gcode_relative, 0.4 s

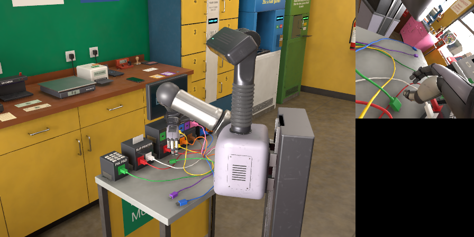R 336 -327 925, -4 5 -100, -10 99 6, 26, tips 13 20 104, 20 59 105, 5 59 105, -9 34 55. Base. Camera 21 1026 1617, 20 -91 -36, -98 -22 -1

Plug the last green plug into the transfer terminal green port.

G91 G1 X5.9 Y-15.7 Z-39.4 A0.1 B-0.6 C0.5 S25.8
